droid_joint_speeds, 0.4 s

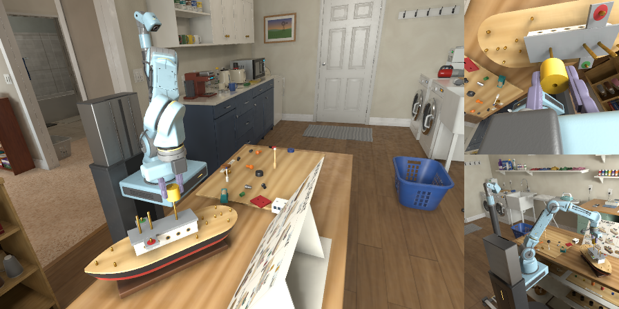R joints 27 30 -25 87 -7 77 -47, 451 -368 1058, 1 0 -100, -50 -87 -1, 32. Torso joints 506. Base. Camera 840 -836 1390, -40 83 -39, 91 41 -6

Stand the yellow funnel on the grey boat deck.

[-0.01, 0.02, -0.01, 0.03, 0.00, -0.05, 0.03, 1.00, 0.000, 0.000, 0.000, 0.000]
